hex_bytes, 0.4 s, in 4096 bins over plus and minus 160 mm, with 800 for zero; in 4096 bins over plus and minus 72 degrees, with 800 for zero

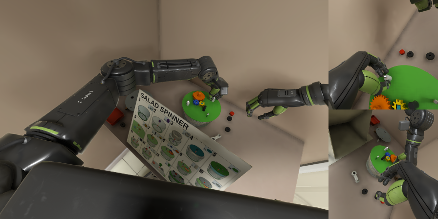R 354 400 242, -1 100 0, -87 -1 50, 21, tips 15 29 125, 24 65 126, 7 65 125, -10 40 66, -21 40 59. L 250 472 390, 1 100 1, -93 1 -37, 16, tips 15 -32 124, 24 -63 125, 6 -63 125, -10 -43 56, -22 -42 50. Base. Head 9 56. Camera 604, 0 83 56, 100 0 0

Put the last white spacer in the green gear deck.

75064E8118097F9801C6A8008008008008008008008008008008008008008008007919155CC7FC8088AEB6780081E7FF7FF7F17FF8007E27FF802815848804815839800800800800800
